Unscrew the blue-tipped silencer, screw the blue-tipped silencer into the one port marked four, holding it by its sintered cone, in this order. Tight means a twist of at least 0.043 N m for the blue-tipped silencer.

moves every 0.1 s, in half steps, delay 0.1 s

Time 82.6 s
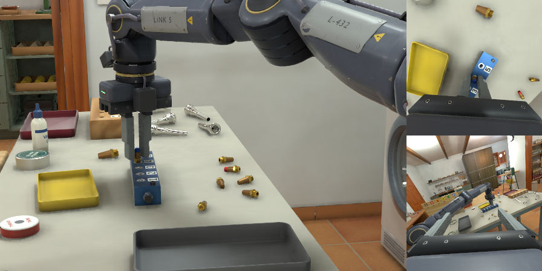C514 R616504478401507509511522597110e701456413 L472579525498600503586500552016e526518466

hold
L502498499
hold
hold
hold
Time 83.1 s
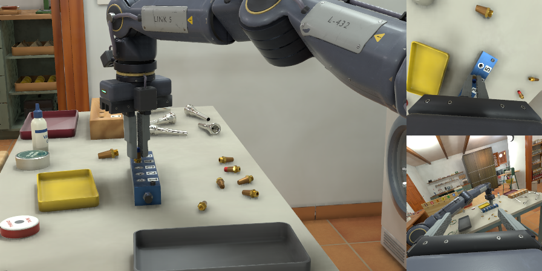C514 R616504478401507509511522597110e701456413 L472579525498600502586500551009e526518466

L501498497500504500500
L501498497501538502500
L501500497499582503500
L501500497497604504500e496508502
L501500497497612504500
L501500497497614504500
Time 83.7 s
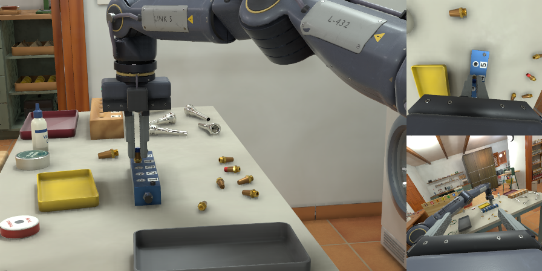C514 R616504478401507509511522597110e701456413 L472579525498600503600502505009e526518466

L499500498497614504500
L499500498497612504500
L499500498499612503500
L499500498499610503500
L499500498498614505500e504500505
